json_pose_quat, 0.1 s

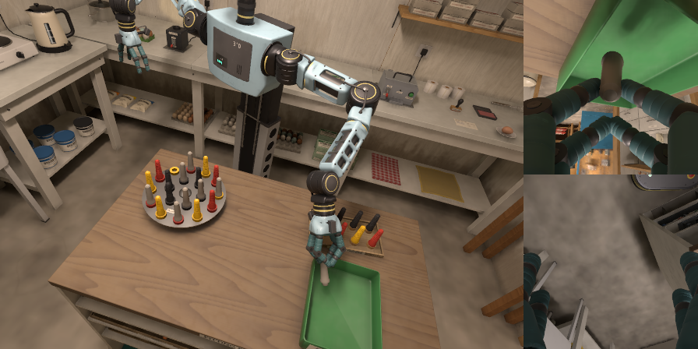R 310 -358 267, 0 0 -100, 0 100 0, 112, tips 19 -66 131, 19 66 131, -19 66 131, -19 -66 131. L 414 692 128, 38 54 -75, -82 57 0, 9, tips 18 13 129, 19 -13 131, -19 -5 128, -19 5 128. Base. Camera 892 738 829, -60 -39 -70, -64 76 13
{"right": {"position": [0.310, -0.358, 0.267], "rotation": [0.001, 0.000, -1.000, -0.001], "gripper": 0.112, "thumb": [0.019, -0.066, 0.131], "index": [0.019, 0.066, 0.131], "middle": [-0.019, 0.066, 0.131], "ring": [-0.019, -0.066, 0.131]}, "left": {"position": [0.414, 0.692, 0.128], "rotation": [0.313, -0.432, 0.830, 0.164], "gripper": 0.009, "thumb": [0.018, 0.013, 0.129], "index": [0.019, -0.013, 0.131], "middle": [-0.019, -0.005, 0.128], "ring": [-0.019, 0.005, 0.128]}, "base": [0.000, 0.000, 0.000]}

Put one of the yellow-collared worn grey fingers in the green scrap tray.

{"right": {"position": [0.310, -0.358, 0.268]}, "left": {"position": [0.411, 0.721, 0.091], "rotation": [0.314, -0.431, 0.830, 0.165], "gripper": 0.000, "thumb": [0.019, 0.004, 0.125], "index": [0.019, 0.002, 0.122], "middle": [-0.019, 0.006, 0.120], "ring": [-0.019, -0.007, 0.120]}}
